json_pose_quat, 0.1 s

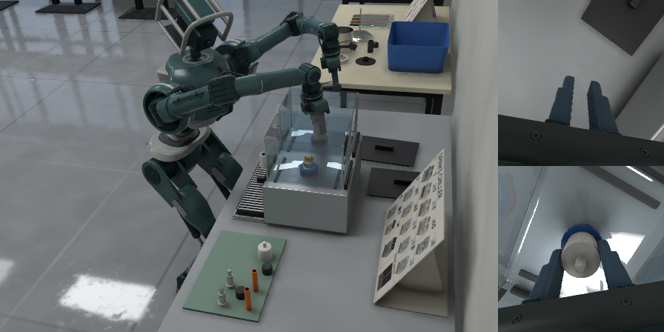R 502 25 228, 11 14 -98, 82 -58 1, 41. L 431 328 244, 14 4 -99, 49 -87 3, 18. Base. Camera 1195 -1469 1158, -46 70 -55, 85 51 -7
{"right": {"position": [0.502, 0.025, 0.228], "rotation": [0.036, -0.885, -0.458, -0.081], "gripper": 0.041}, "left": {"position": [0.431, 0.328, 0.244], "rotation": [0.001, -0.964, -0.256, -0.070], "gripper": 0.018}, "base": [0.000, 0.000, 0.000]}

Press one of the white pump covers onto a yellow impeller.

{"right": {"position": [0.502, 0.025, 0.217], "rotation": [0.034, -0.885, -0.458, -0.078], "gripper": 0.031}, "left": {"position": [0.432, 0.328, 0.243]}}
